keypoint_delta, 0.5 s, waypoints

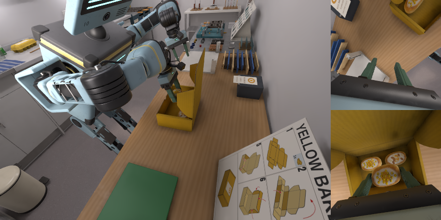R 15 422 576, 33 94 -13, -32 -2 -95, 75. L 64 349 835, 31 95 3, -94 31 -11, 50. Base. Camera 533, -6 67 74, 100 9 0

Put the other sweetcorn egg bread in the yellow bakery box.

R520501555499498497503499505 L500500500500500500500500500 B500500500
